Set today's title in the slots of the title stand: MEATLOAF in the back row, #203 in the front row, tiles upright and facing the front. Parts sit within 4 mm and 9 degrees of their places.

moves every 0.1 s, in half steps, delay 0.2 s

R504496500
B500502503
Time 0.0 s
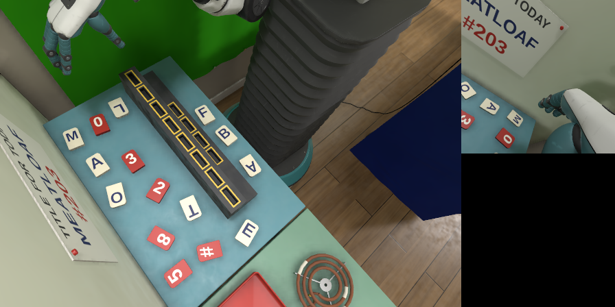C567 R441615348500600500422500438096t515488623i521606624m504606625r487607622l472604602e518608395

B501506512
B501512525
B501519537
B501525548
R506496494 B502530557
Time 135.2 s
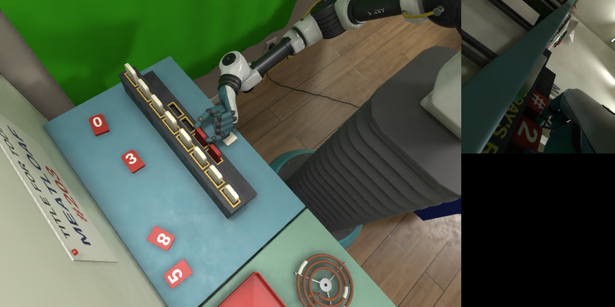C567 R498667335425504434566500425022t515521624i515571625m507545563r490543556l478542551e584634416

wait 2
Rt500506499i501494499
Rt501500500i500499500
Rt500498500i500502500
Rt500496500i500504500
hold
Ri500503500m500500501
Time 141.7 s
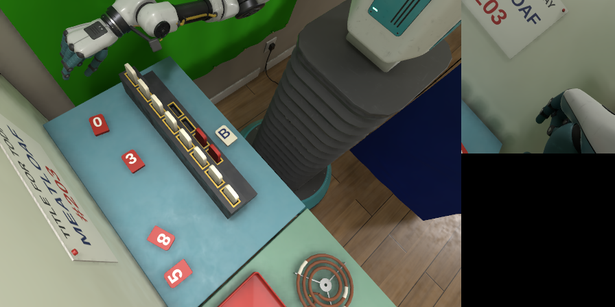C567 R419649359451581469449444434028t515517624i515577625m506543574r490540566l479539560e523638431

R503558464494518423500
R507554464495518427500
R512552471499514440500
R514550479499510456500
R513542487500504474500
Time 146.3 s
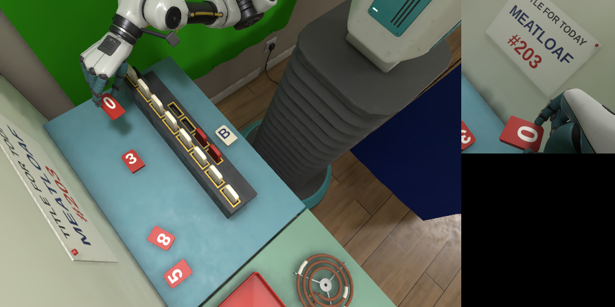C567 R443641341471588461466453419022t515521624i515571626m506545563r490543556l478542551e522640422

R617466495505456561500
R616476499505456563500
R610492504507458563500
R600508507509462561500
R585528510510466557500
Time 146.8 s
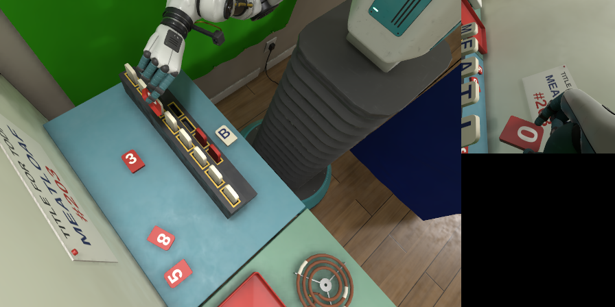C567 R471631339445567449524455414022t515521624i515571626m506545563r490543556l478542551e534643437

R567544513510472551500
R549566516513478545500
R533588519515482539500t501510499i501490498
R521598520516486531500t501506499i501494498
R511594517516492521500t501505499i500495499m500499502r500500501l500499501
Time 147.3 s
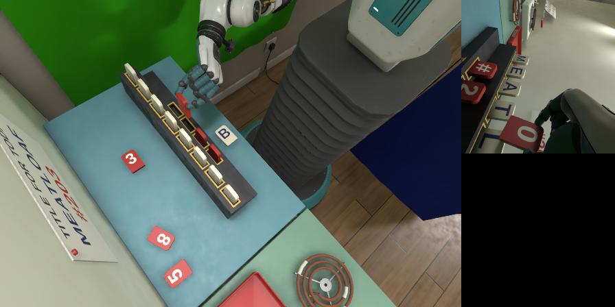C567 R488641343433544440559483421022t515521624i515571626m506545563r490543556l478542551e550644448

R503576510513496513500r500499502l500499502
R498554502508498507500t500506499m500499503r500499502
R496532498504498502500i501494499r500500502
R498514498r500500501l501500501
Rr500500501
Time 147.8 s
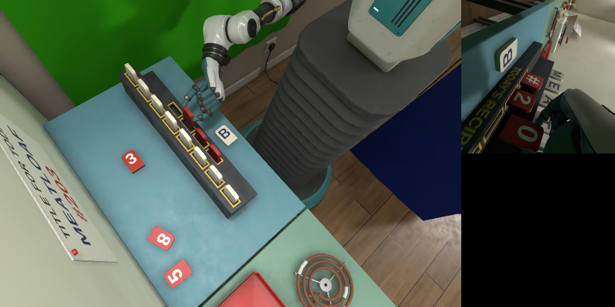C567 R489659346431540440565499424022t516521624i514572626m506544565r490542558l478541553e560646449

hold
hold
R500502498502500500500
R498506496502498502500
R498514496
R500520498
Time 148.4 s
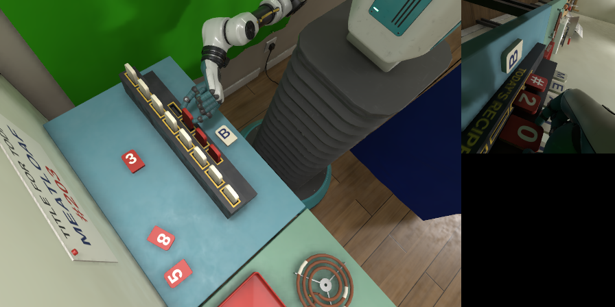C567 R489661346431541440565500424022t516521624i515572625m506544566r490542559l479541554e560646449

R502522498
R502518498
R500512498
hold
R500500498
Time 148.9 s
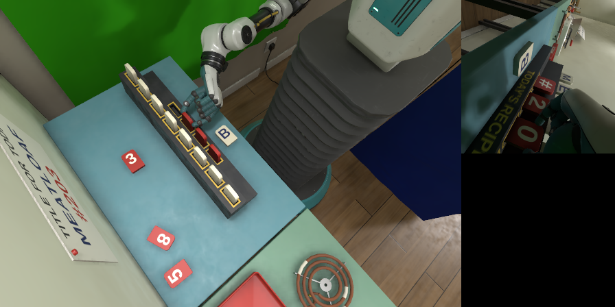C567 R489667346431540440566501425022t516521624i515572625m506544566r490542559l479541554e561647447

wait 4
R502500498
hold
hold
R500500498
hold
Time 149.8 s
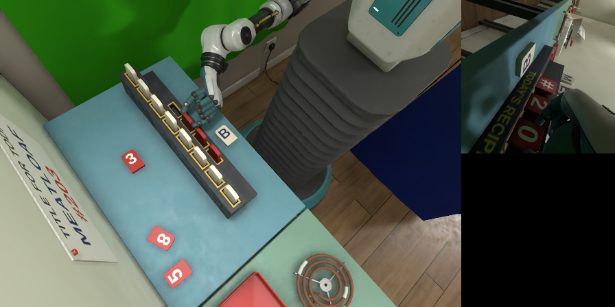C567 R489667346431540440566501425022t515521624i515572625m506544566r490542559l479541554e561647447

hold
Rt500503500i500497500
Rt501500500i501500500
Rt500498500i500502500
Rt500496500i500504500
hold
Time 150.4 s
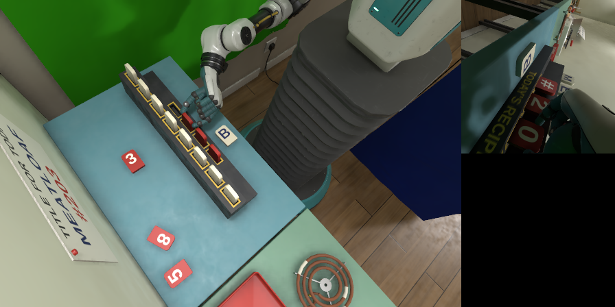C567 R489667346431540440566501425023t515520624i515572626m506544566r490542559l479541554e561647447

Rt500498500i500503500m500500502r500500501l500500501
Rm500499505r500498503l500498503
Rm500500505r500499505
R508486503m500500505r500499505l501499503
R521468512498502500500r500500502
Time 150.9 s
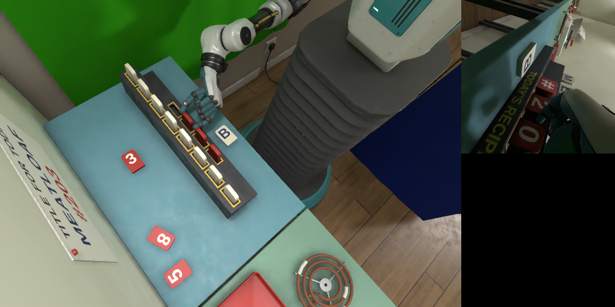C567 R489668346431541440566501425028t515517624i515577626m506544569r490541560l478540555e561647447

R517438507494504498500m500500502r500500502l500500502
R499408486486510493500l500500502
R469392464481516483500
R445396454480522472500
R429416453481528462500
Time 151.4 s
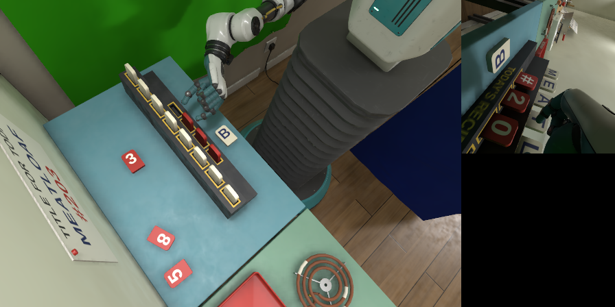C567 R490654346430539441562494422029t515517624i515577626m506544574r490540566l479539559e561646451

R421440454484534453500
R419468458486536443500
R417488462489538435500
R420510464493538431500
R426524466495540431500
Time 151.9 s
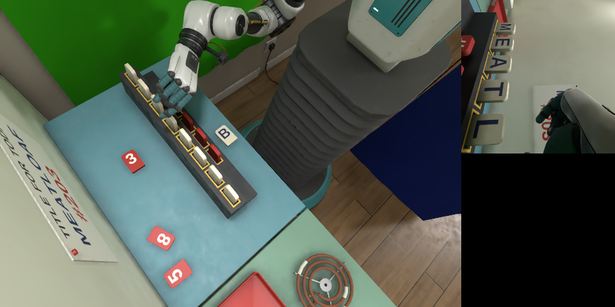C567 R471639335435559452531463412029t515517624i515577626m506544574r490540566l479539559e548651430

R434536467497540432500
R442544468497540430500
R450552468501540432500
R458558469503542432500
R466564469505542432500
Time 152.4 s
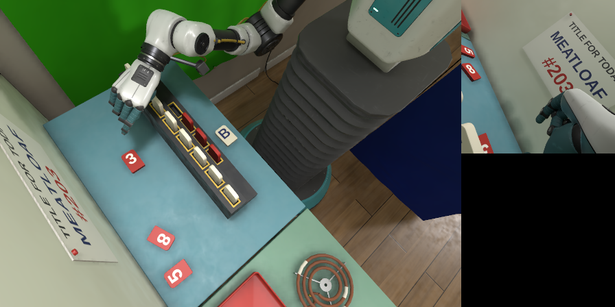C567 R455648328466588466476457413029t515517624i515577626m506544574r490540566l479539559e536648408

R474570472507542434500
R480570478510540441500
R489566483512536451500
R495556490509526467500
R500546494505516482500
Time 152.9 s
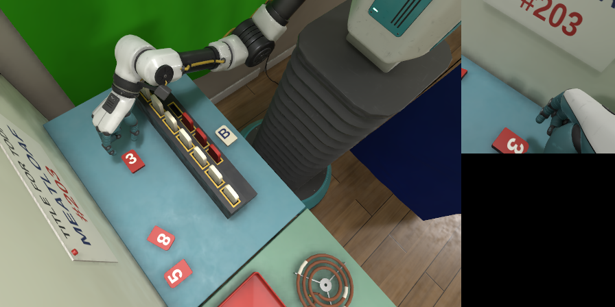C567 R448666321509597476431488428029t515517624i515577626m506544574r490540566l479539559e528641391

R502530498503508492500
R502510500502502498500
hold
R502496500
hold
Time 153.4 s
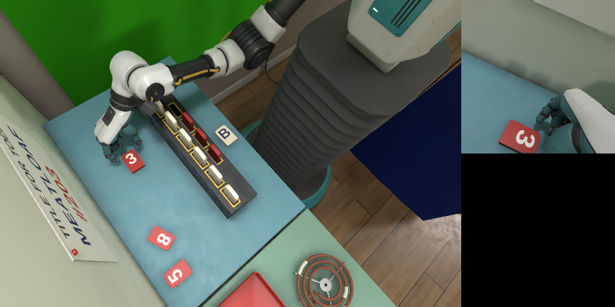C567 R448675320519596477424500436029t515517624i515577626m506544574r490540566l479539559e526638387

hold
hold
R504494500
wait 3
R502508502t500498500i500501500
R500520502
R502524502
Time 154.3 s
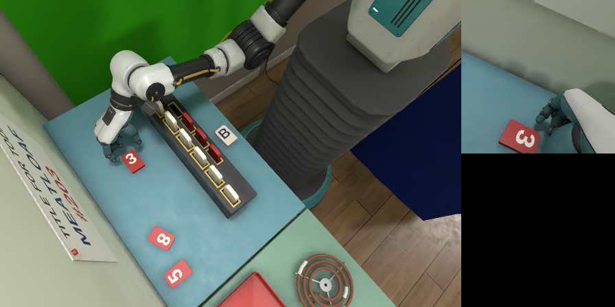C567 R448674320519596478424500435029t515517624i515577626m506544574r490540566l479539559e526638387

R502518500
R502510500
R502504500
hold
hold
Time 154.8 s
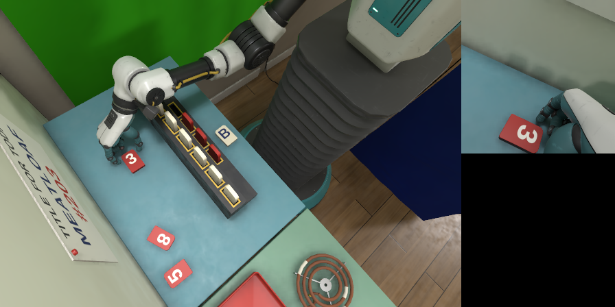C567 R448679321519596478424500435031t515515624i515578626m506544574r490540566l479539559e526639387

hold
Rt500505500i500494500
hold
Rt500505500i500494500
Rt500504500i500494500
Rt500504500i500494500
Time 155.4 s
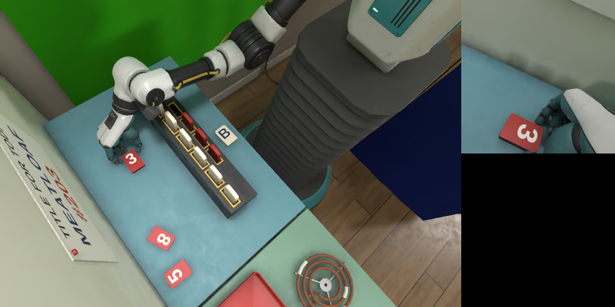C567 R448680321519596478424500435025t515518624i515574626m506544574r490540566l479539559e526639387

Ri501495499
Rt501508499i501492498m500500498r500500498l500500498
Rt501512498i501488497m500500497r500500497l501500497
R502484500498502500500i501489498m500500497r500500497
R500458502498502504500t501513497i501488497m500500497r500500497l501501497
R491434515491506515500m500500497r500500497
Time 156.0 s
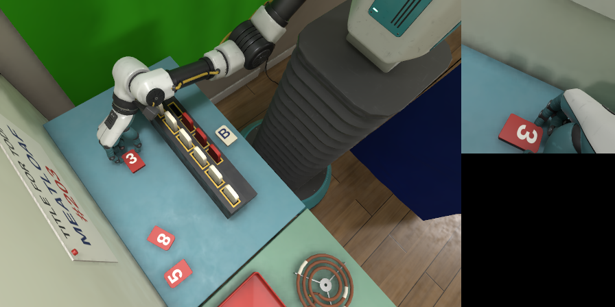C567 R448680321519596478424500435022t515520625i515570625m506544572r490540564l479539558e526639387

R477418534481514533500m500500497r500500497l500500498
R474414558476518546500t501512498m500500497r500500497l500500498
R478408575474518558500
R492408586477514564500m500500497r500501497l500501498
R507406589481508567500
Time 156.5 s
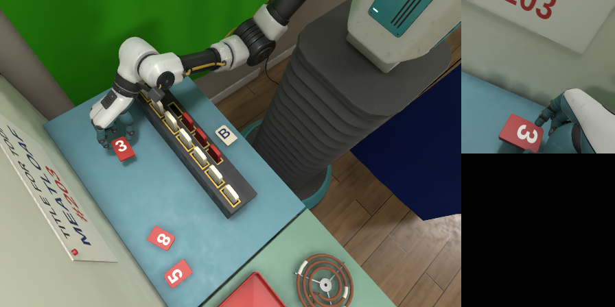C567 R443665326498594467421479443021t515520624i515570625m506544567r490540560l479540554e530643396

R526404584487502569500
R544404580494494574500m500501498r499501499l500501499
R561412569502488576500
R574422554510482575500
R584442536519474574500t500513498r500501499
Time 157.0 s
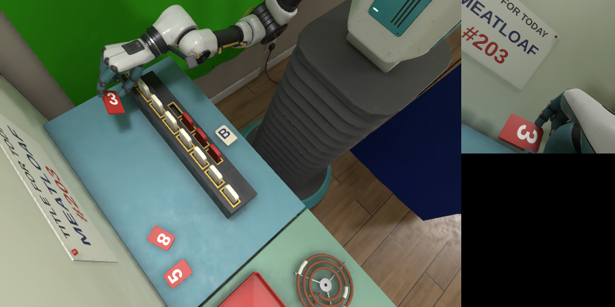C567 R443644345451576457440435453022t515520624i514570625m506544564r490541557l479541552e543650425

R587462519527470570500
R586488506533468567500
R580510498538466561500
R575534494544464557500
R567558491548464554500
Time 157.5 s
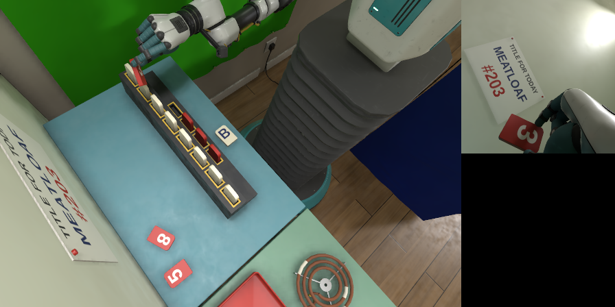C567 R460628356423542452497423436022t514520624i514570625m506545563r490542556l478541551e551644451

R556580496552464550500
R544600503555464546500
R529606508553466540500
R515602511546474532500
R503582510535482521500
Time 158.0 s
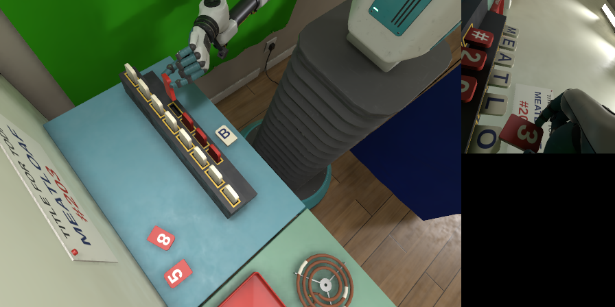C567 R478642355423526441551469420022t514520624i514570625m506545563r490542556l478541551e551636462

R496560506523488512500
R494536500
R496516498506498502500
hold
hold
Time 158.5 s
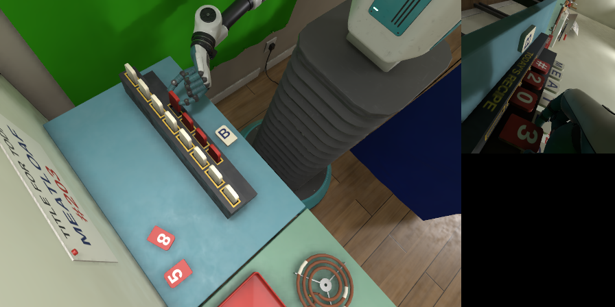C567 R479660357427528438565499424022t514520624i514570625m506545563r490542556l478541551e550636461

R502498498500500498500
hold
hold
hold
hold
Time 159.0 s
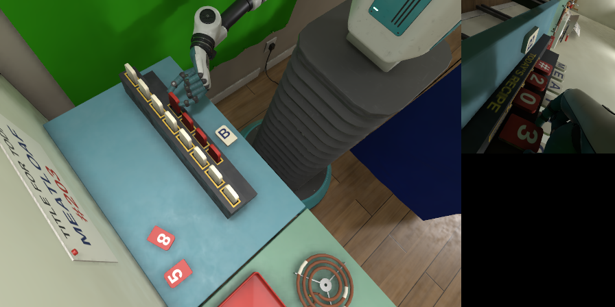C567 R479661357427529438565500424022t514520624i514570625m506545563r490542556l478541551e550637461

hold
R498498496
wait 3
R502500498500498502500
R502506498
R502514498
R502518498
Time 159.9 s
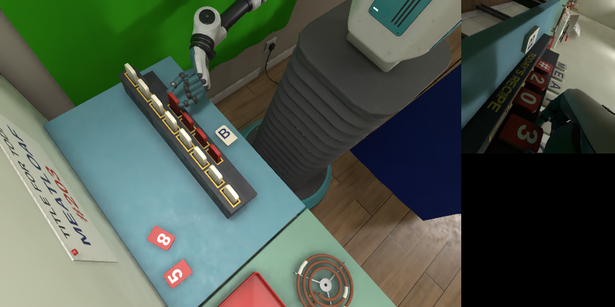C567 R479662357427529438565500424022t514520624i514570625m506545563r490542556l478541551e550637461

R502520498
R500518498
R500512498
R500506498
hold
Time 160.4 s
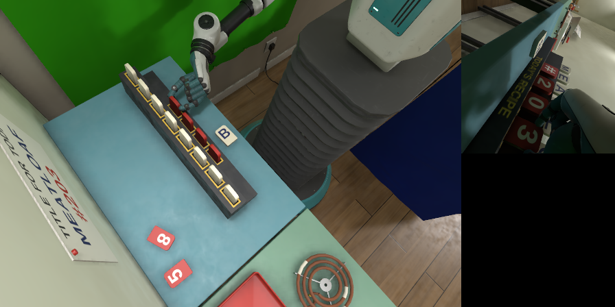C567 R479666357428529437566500425022t514520624i514570625m506545563r490542556l478541551e552639458

hold
Rt501510498i502491498
Rt500503500i500497500
Rt500499500i500501500
Rt500497500i500503500
Rt500495500i500504500
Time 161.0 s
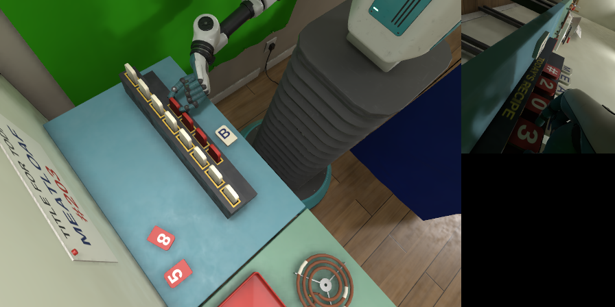C567 R479667357428529437566500425023t514519625i514571625m506545563r490542556l478541551e552640458

hold
Rt500499500i500503500m500499504r500498502l500499502
Rt501501500m500499506r500498506l501497503
R502496500m500500506l501498505
R513488509m500500506
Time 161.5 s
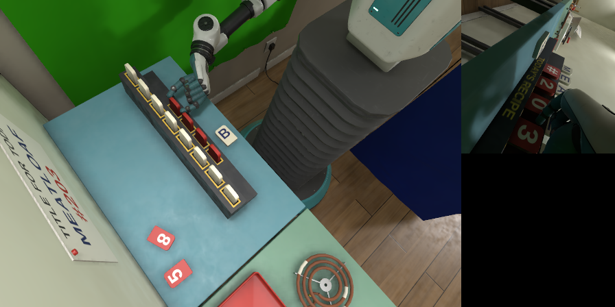C567 R479667357428529437566500425030t514515625i514576625m506544565r490541557l478541552e552640458

R527478520m500500505r500500502
R532476524m500500504r500500502l500500502
R527478520r500500502
R515488509r500500502l500500502
R506494500r500500502
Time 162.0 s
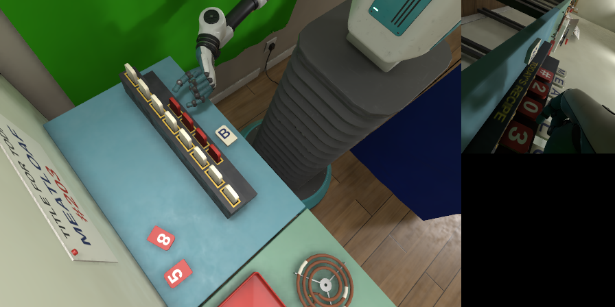C567 R483664361428529437566500425029t515516625i515576625m506544573r490540563l479539557e553635464

Rr500500502l500500502
hold
hold
R528484504t500489500i500512500
R555470510500500502500t500485500i500515500
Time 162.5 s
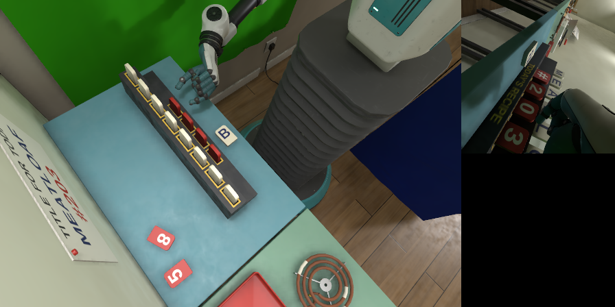C567 R485663362428529437566500425029t515516625i515577625m506544574r490540566l478539560e554633466

R579458514t500488500
R583454514
R570460509
R550470504500500498500
R524484500
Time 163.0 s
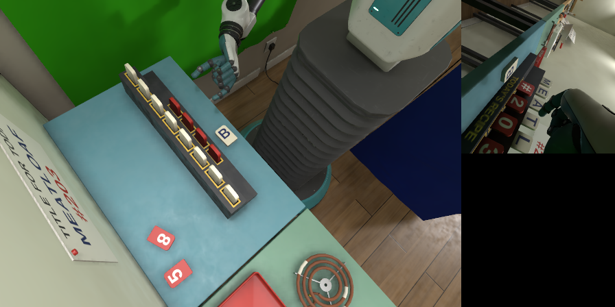C567 R500655365427528437566501425050t515502625i514591625m506544574r490540566l478539560e559625476

hold
R500498496
hold
hold
hold
hold
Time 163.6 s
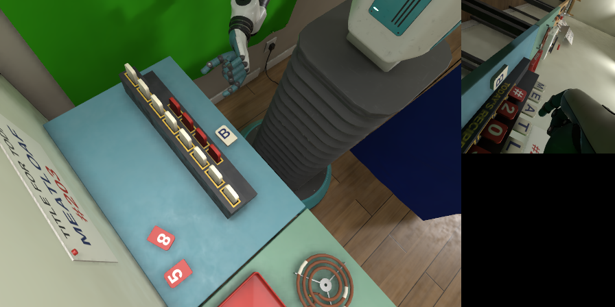C567 R505652366428529437566500425051t515502625i514591625m506544574r490540566l478539560e561620480

R500500494
hold
hold
hold
hold
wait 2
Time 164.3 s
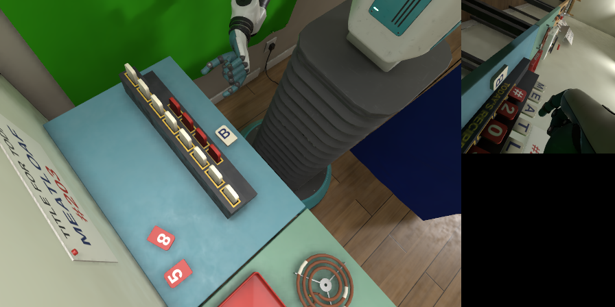C567 R505652366428529437566500425051t515502625i514591625m506544574r490540566l478539560e561621479

hold
hold
hold
hold
hold
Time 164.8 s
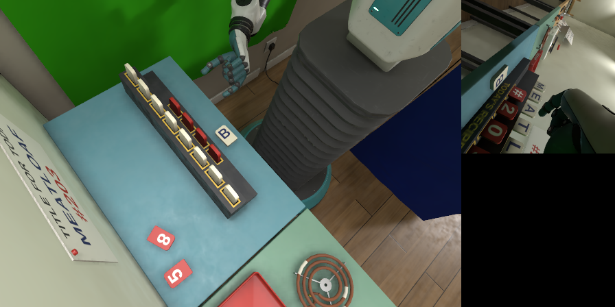C567 R505652366428529437566500425051t515502625i514591625m506544574r490540566l478539560e561620479

done
